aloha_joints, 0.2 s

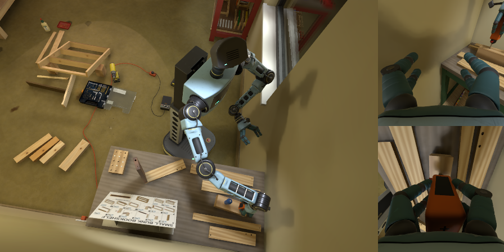R joints 68 37 -63 54 -114 92 -103, 591 -353 173, -3 -5 -100, 43 -90 3, 33, tips 19 -22 128, 19 27 131, -19 25 130, -19 -24 131. L joints 47 37 -112 118 -53 -79 -162, 417 32 163, 94 -31 -13, -31 -95 1, 84, tips 19 50 131, 19 -50 131, -19 -50 131, -19 50 131. Torso joints 793. Base. Camera 313 -673 1441, -19 36 -91, 78 62 8
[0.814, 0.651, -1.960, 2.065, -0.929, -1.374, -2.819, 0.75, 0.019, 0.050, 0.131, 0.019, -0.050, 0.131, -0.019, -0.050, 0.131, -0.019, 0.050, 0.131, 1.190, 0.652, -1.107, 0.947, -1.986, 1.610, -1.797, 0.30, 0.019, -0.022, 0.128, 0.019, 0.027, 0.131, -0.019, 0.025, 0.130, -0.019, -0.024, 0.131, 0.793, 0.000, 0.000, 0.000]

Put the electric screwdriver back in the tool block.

[0.811, 0.653, -1.964, 2.071, -0.936, -1.381, -2.822, 0.75, 0.019, 0.051, 0.131, 0.019, -0.050, 0.131, -0.019, -0.051, 0.131, -0.019, 0.051, 0.131, 1.170, 0.661, -1.108, 0.958, -1.985, 1.588, -1.793, 0.16, 0.018, 0.017, 0.105, 0.019, -0.030, 0.084, -0.019, -0.030, 0.084, -0.019, 0.030, 0.084, 0.794, 0.000, 0.000, 0.000]
